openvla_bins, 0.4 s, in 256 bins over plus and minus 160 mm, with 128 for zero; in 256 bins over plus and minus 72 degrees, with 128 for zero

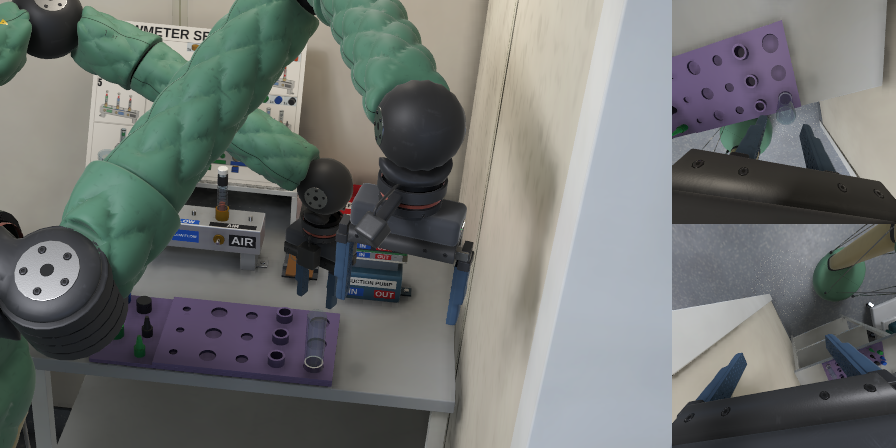R 66 79 1192, -7 84 54, -96 -21 20, 110. L -31 116 1852, -7 84 54, 84 34 -42, 47. Base. Camera 1272, 7 -84 -54

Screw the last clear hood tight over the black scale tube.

127 127 128 128 128 128 255 128 132 131 128 127 128 108 128 128 128
